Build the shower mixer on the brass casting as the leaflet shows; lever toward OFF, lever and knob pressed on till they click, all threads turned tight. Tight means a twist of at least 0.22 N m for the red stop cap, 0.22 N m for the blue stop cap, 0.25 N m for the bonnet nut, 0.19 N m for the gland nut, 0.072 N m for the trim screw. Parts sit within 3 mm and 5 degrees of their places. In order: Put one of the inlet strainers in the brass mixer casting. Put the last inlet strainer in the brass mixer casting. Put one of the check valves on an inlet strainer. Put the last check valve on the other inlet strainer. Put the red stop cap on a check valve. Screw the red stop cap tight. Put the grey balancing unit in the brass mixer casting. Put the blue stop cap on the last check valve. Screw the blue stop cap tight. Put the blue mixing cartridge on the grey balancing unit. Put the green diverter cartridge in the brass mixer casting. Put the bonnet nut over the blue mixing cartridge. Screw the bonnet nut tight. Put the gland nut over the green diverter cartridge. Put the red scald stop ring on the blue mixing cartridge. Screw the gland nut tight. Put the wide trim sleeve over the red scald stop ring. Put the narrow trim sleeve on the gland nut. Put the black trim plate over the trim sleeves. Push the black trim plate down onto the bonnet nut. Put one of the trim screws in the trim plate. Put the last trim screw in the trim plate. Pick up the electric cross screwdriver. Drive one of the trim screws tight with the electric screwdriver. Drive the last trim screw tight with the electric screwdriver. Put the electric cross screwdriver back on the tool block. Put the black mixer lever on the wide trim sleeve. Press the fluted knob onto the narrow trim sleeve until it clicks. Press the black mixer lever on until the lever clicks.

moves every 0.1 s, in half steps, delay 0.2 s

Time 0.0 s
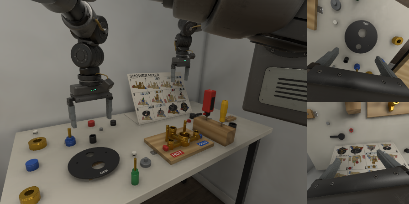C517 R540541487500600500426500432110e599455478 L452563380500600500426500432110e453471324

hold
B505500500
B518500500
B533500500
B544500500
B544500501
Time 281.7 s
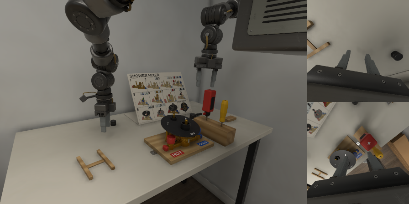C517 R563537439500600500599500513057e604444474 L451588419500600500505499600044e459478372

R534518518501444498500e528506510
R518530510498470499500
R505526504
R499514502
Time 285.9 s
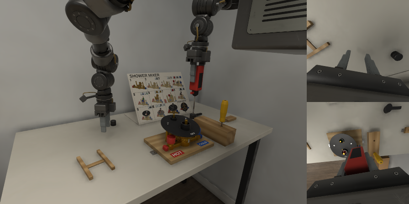C517 R549532430501600500576499565042e590438466 L451588419500600500505500600044e459478372

R401480435499486502500
R410494441501488503500
R426510450502490501500
R458524472
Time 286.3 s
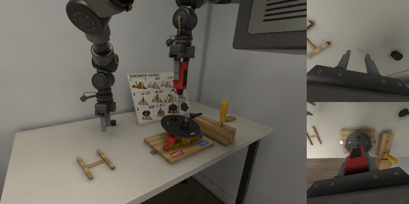C517 R527528416501600500568500573042e573436452 L451588419500600500505500600044e459478372

R486526492
R501518503499500502500
hold
R502500501
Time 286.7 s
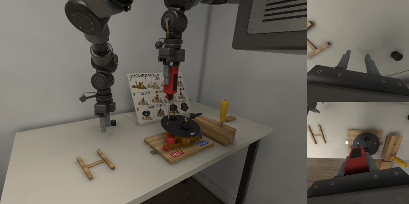C517 R519533410501600501566499576042e564440443 L451588419500600501505499600044e459478372

R501498498
hold
hold
R503502499
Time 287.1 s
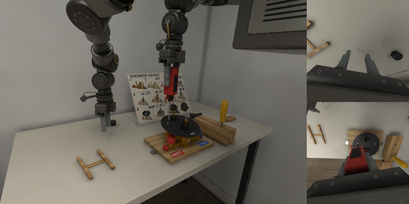C517 R519533411500600500566500576042e564441443 L451588419500600500505499600044e459478372

R503506499
R502508496
R499508497
R501508498
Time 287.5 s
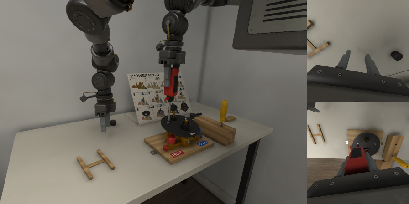C517 R519534410500600500566500576042e564441443 L451588419500600500505500600044e459478372

R502508501
R502506501
hold
hold
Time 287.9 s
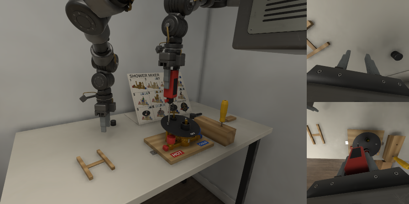C517 R519536410500600500565500576042e564442443 L451588419500600501505499600044e459478372

hold
R500498500
R502496501
R502492501
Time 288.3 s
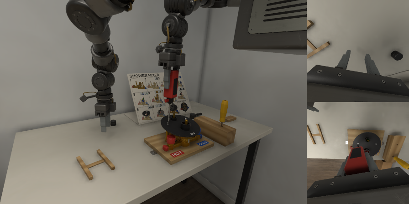C517 R519536410500600500566500576042e564443443 L451588419500600501505499600044e459478372

R502490501
hold
hold
hold
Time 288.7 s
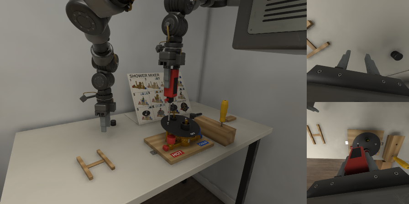C517 R519535410500600500566500575042e564442443 L451588419500600500505500600044e459478372

hold
R500490500
R499484502
R499486502
R500492500
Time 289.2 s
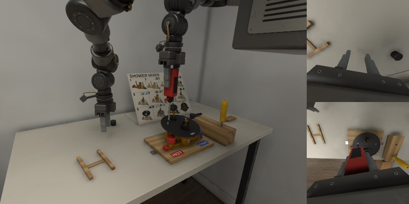C517 R519534410500600500566500576042e564442443 L451588419500600500505500600044e459478372

hold
hold
hold
R501502498
R502508496
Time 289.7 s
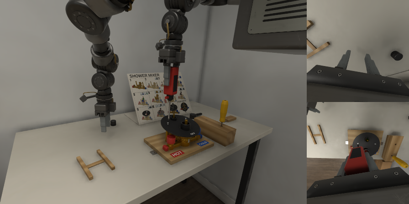C517 R519533411500600500566500576042e564440443 L451588419500600500505500600044e459478372

R502510496
R503510499
R502510501
R502510501
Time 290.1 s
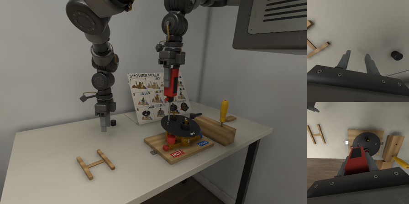C517 R519535410500600500566500576042e564442443 L451588419500600500505499600044e459478372

hold
hold
hold
hold
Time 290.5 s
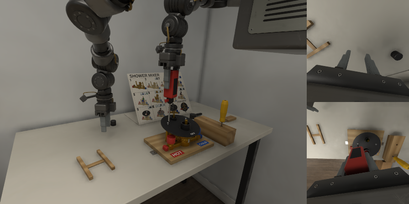C517 R519536410500600500566500576042e564443443 L451588419500600501505499600044e459478372

R500500500
R502496501
R502494501
R502490501
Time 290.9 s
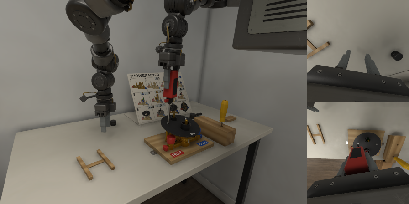C517 R519536410500600500566500576042e564443443 L451588419500600500505499600044e459478372

hold
hold
hold
R500490500
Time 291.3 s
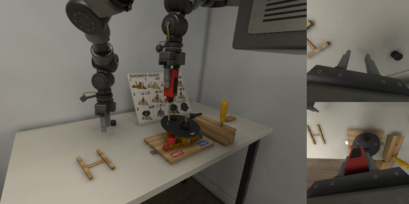C517 R519535410500600500566500576042e564442443 L451588419500600500505499600044e459478372

R499484502
R499486502
hold
hold
R501502498
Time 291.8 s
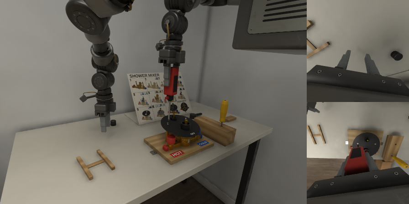C517 R519533411500600500566500576042e564441443 L451588419500600500505499600044e459478372

R502506496
R502508496
R501508498
R500510500
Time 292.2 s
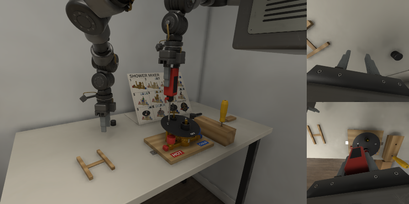C517 R519534410500600500566500576042e564441443 L451588419500600500505500600044e459478372

R500510500
hold
hold
R502504501
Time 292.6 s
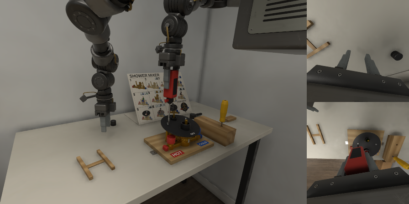C517 R519536410500600500566499576042e564443443 L451588419500600501505499600044e459478372

hold
R502506501
hold
hold
R504508500
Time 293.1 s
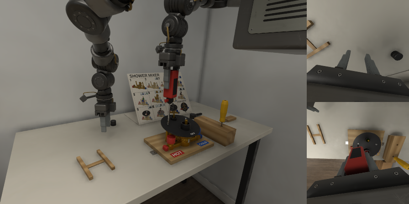C517 R519536410499600500566500576042e564443443 L451588419500600501505499600044e459478372

R504508500
hold
hold
hold
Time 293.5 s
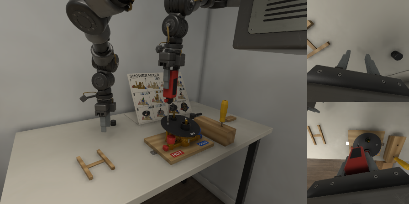C517 R518536410499600501566500575042e564443443 L451588419500600501505499600044e459478372

hold
R504506502
hold
R504508502
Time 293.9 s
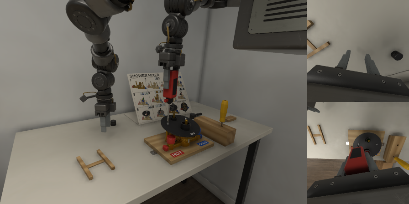C517 R518536410499600500566501576042e564443443 L451588419500600501505499600044e459478372

hold
hold
hold
hold
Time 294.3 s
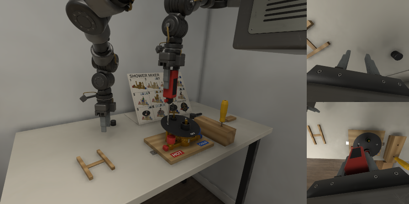C517 R518536410499600500566501576042e564443444 L451588419500600501505499600044e459478372

hold
hold
hold
R506506502
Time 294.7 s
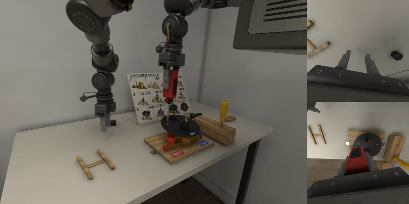C517 R518536410499600500566501575042e564443444 L451588419500600501505499600044e459478372

hold
R504508502
hold
hold
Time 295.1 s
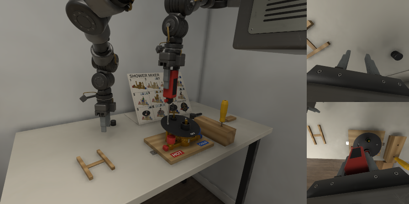C517 R518536410499600500566501576042e564443444 L451588419500600501505499600044e459478372

hold
hold
hold
hold
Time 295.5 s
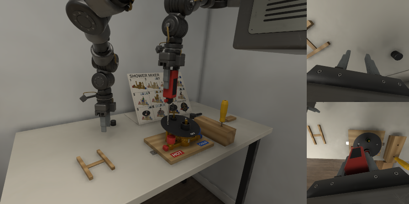C517 R518536410499600500566501576042e564443443 L451588419500600501505499600044e459478372

hold
hold
R506506502
hold
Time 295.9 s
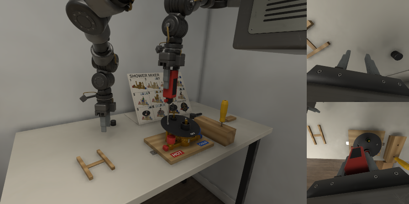C517 R518536410499600500566501576042e564443443 L451588419500600501505499600044e459478372

R506508502
hold
hold
hold
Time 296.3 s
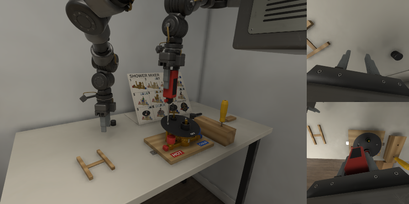C517 R518536410499600500566501575042e564443444 L451588419500600501505499600044e459478372

hold
R504508502
hold
hold
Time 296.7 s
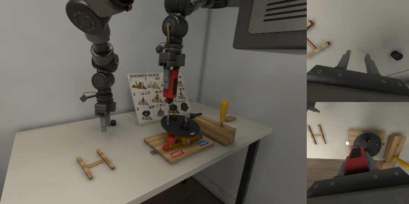C517 R519536410499600500566501575042e564443444 L451588419500600501505499600044e459478372

hold
hold
hold
hold
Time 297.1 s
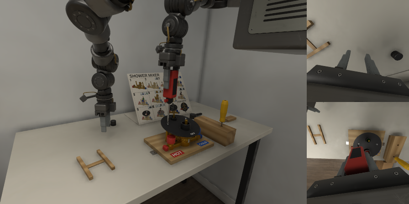C517 R518536410499600500566501575042e564443444 L451588419500600501505499600044e459478372

hold
hold
hold
hold
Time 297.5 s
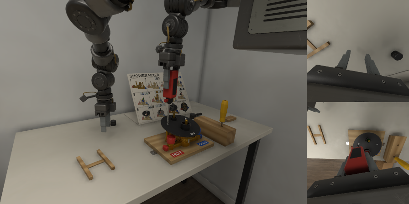C517 R518536410499600500566501575042e564443444 L451588419500600501505499600044e459478372

hold
hold
hold
hold
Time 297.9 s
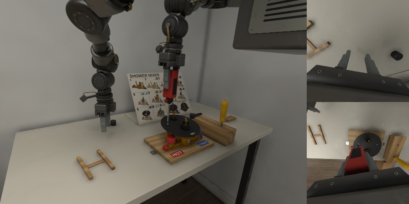C517 R518536410499600500566501575042e564443444 L451588419500600501505499600044e459478372

hold
hold
hold
hold
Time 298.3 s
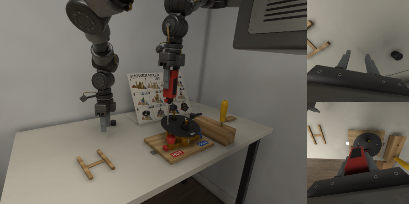C517 R518536410499600500566501575042e564443444 L451588419500600501505499600044e459478372

hold
hold
R504504502
R504498502
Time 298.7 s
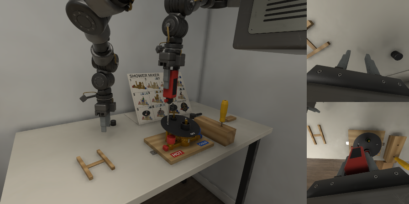C517 R518536410499600500566501575042e564443444 L451588419500600501505499600044e459478372

R504494502
R502492501
R501492498
hold
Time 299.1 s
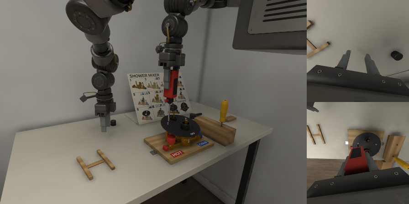C517 R519536410500600500566500576042e564443443 L451588419500600500505500600044e459478372

hold
hold
R501490503
R500484504
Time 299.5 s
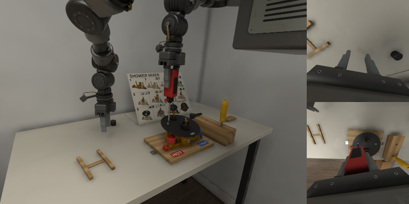C517 R519535410500600500566500576042e564442443 L451588419500600501505499600044e459478372

R500484504
hold
hold
hold
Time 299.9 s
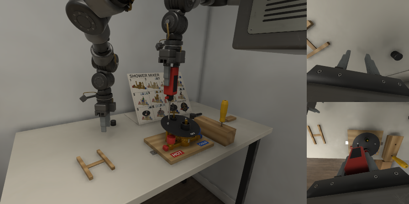C517 R519533411500600500566500575042e565441444 L451588419500600500505500600044e459478372

R501504498
R502508496
R502510496
R502510496
R501510498
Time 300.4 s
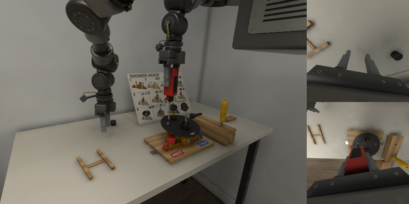C517 R519534411500600500566500576042e564441443 L451588419500600500505500600044e459478372

R501510498
hold
hold
hold
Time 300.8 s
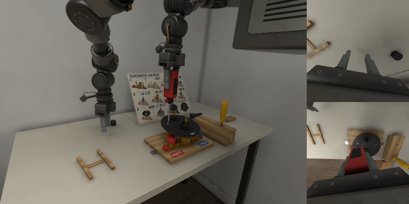C517 R519536410500600500566499576042e564443443 L451588419500600501505499600044e459478372

hold
hold
R504496502
R504488502
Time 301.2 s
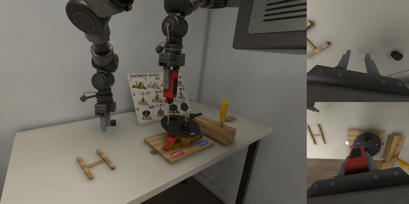C517 R519536410499600500566500576042e564443443 L451588419500600501505499600044e459478372

hold
R500492500
hold
hold
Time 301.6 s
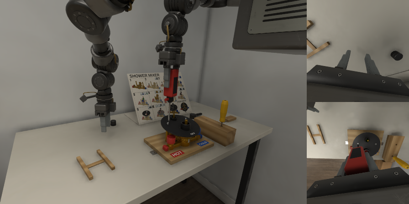C517 R519535410500600500566500576042e564442443 L451588419500600500505500600044e459478372

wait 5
R501496498
hold
hold
R502496501
hold
hold
hold
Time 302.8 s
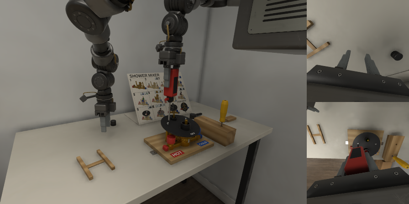C517 R519534410500600500566500576042e564442443 L451588419500600500505499600044e459478372

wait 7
R501500498
hold
R500502500
hold
R500502500
